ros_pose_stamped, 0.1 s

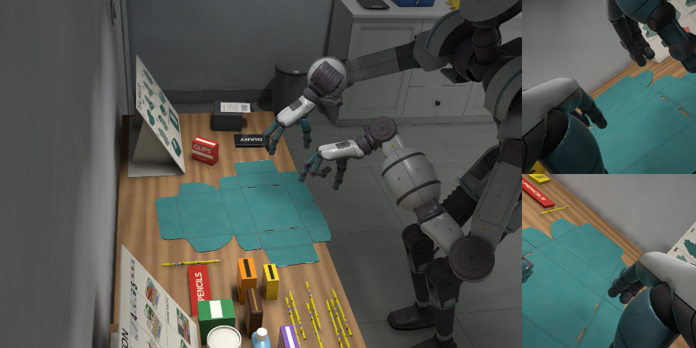R 664 -114 156, 0 0 -100, 99 10 0, 106, tips 22 -5 153, 30 120 155, 6 122 154. L 605 33 115, 31 1 -95, -95 8 -30, 69, tips 22 5 153, 22 -113 154, 8 -55 93. Base. Camera 1208 1431 1147, -23 -79 -56, -97 24 7
right_pose: {position: {x: 0.6635, y: -0.1142, z: 0.1560}, orientation: {x: 0.670, y: 0.743, z: -0.003, w: 0.001}}
right_gripper: {position: 0.1057}
right_thumb: {thumb_x: 0.0215, thumb_y: -0.0051, thumb_z: 0.1533}
right_index: {index_x: 0.0299, index_y: 0.1201, index_z: 0.1550}
right_middle: {middle_x: 0.0058, middle_y: 0.1218, middle_z: 0.1545}
left_pose: {position: {x: 0.6046, y: 0.0333, z: 0.1151}, orientation: {x: -0.669, y: 0.727, z: -0.102, w: 0.116}}
left_gripper: {position: 0.0687}
left_thumb: {thumb_x: 0.0217, thumb_y: 0.0051, thumb_z: 0.1532}
left_index: {index_x: 0.0219, index_y: -0.1135, index_z: 0.1544}
left_middle: {middle_x: 0.0085, middle_y: -0.0546, middle_z: 0.0934}
base: {forward: 0.0000, left: 0.0000, turn_left: 0.000}

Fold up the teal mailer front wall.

right_pose: {position: {x: 0.6755, y: -0.1084, z: 0.1510}, orientation: {x: 0.630, y: 0.777, z: 0.000, w: 0.000}}
right_gripper: {position: 0.0922}
right_thumb: {thumb_x: 0.0215, thumb_y: 0.0003, thumb_z: 0.1533}
right_index: {index_x: 0.0299, index_y: 0.1162, index_z: 0.1550}
right_middle: {middle_x: 0.0058, middle_y: 0.1158, middle_z: 0.1545}
left_pose: {position: {x: 0.6047, y: 0.0333, z: 0.1086}, orientation: {x: -0.669, y: 0.727, z: -0.102, w: 0.116}}
left_gripper: {position: 0.0555}
left_thumb: {thumb_x: 0.0217, thumb_y: -0.0049, thumb_z: 0.1532}
left_index: {index_x: 0.0219, index_y: -0.1031, index_z: 0.1519}
left_middle: {middle_x: 0.0087, middle_y: -0.0545, middle_z: 0.0932}
base: {forward: 0.0001, left: -0.0002, turn_left: 0.000}
